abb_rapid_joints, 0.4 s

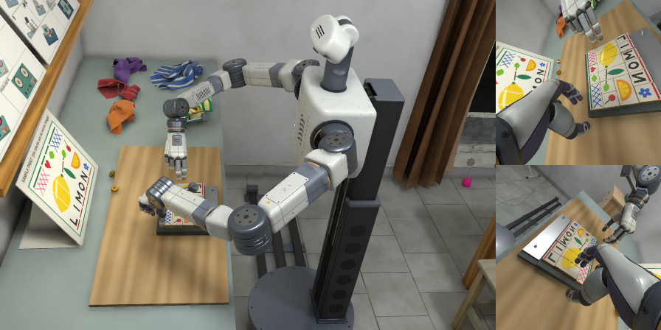R joints 63 45 -76 95 100 -61 -52, 506 -121 899, -1 1 -100, -2 100 1, 57, tips 15 11 124, 24 83 125, 6 83 126, -10 40 66, -21 39 60. L joints 74 42 -90 89 96 -45 -30, 573 116 892, -1 0 -100, -36 93 0, 46, tips 15 -16 124, 24 -78 125, 6 -77 126, -10 -40 66, -22 -39 59. Torso joints 728. Base. Camera 471 1316 2029, -11 -79 -61, -99 8 7
T_ROB_R: MoveAbsJ [63.1,45.4,-75.6,95.4,100.1,-60.6,-51.5], vmax, fine, tool0;
T_ROB_R: g_MoveTo 57.4;
T_ROB_R: Set_thumb [14.8,10.8,124.1];
T_ROB_R: Set_index [23.7,83.3,125.4];
T_ROB_R: Set_middle [5.9,83.2,125.7];
T_ROB_R: Set_ring [-9.8,40.3,65.9];
T_ROB_R: Set_little [-21.1,38.8,59.6];
T_ROB_L: MoveAbsJ [74.0,42.0,-90.5,88.6,96.4,-45.2,-30.3], vmax, fine, tool0;
T_ROB_L: g_MoveTo 46.4;
T_ROB_L: Set_thumb [15.3,-16.0,124.3];
T_ROB_L: Set_index [23.8,-77.5,125.4];
T_ROB_L: Set_middle [5.9,-77.3,125.8];
T_ROB_L: Set_ring [-9.8,-40.0,65.8];
T_ROB_L: Set_little [-21.7,-39.0,59.5];
Set_torso [728.2];
Set_base [0.0,0.0,0.0];

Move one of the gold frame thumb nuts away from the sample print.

T_ROB_R: MoveAbsJ [63.7,45.1,-75.9,95.1,99.4,-61.0,-51.3], vmax, fine, tool0;
T_ROB_R: g_MoveTo 58.0;
T_ROB_R: Set_thumb [14.9,11.1,124.0];
T_ROB_R: Set_index [24.0,83.4,125.4];
T_ROB_R: Set_middle [5.9,83.1,125.7];
T_ROB_R: Set_ring [-9.9,40.2,66.0];
T_ROB_R: Set_little [-20.9,38.7,59.6];
T_ROB_L: MoveAbsJ [74.9,32.4,-88.1,65.9,99.4,-45.7,-31.4], vmax, fine, tool0;
T_ROB_L: g_MoveTo 47.0;
T_ROB_L: Set_thumb [15.4,-15.5,124.4];
T_ROB_L: Set_index [23.7,-78.1,125.5];
T_ROB_L: Set_middle [5.9,-77.5,125.8];
T_ROB_L: Set_ring [-9.9,-40.1,66.2];
T_ROB_L: Set_little [-21.5,-39.0,59.5];
Set_base [0.1,0.1,0.0];
